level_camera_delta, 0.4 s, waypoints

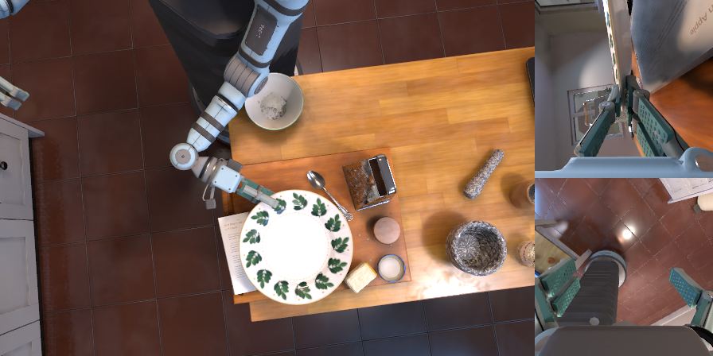R -603 957 327, 0 100 0, -79 0 61, 120. L 6 1058 69, 88 15 -45, -9 98 16, 5. Camera 2083, 0 99 12, 100 0 0

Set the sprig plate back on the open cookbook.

R500500501 L501524502502499502495
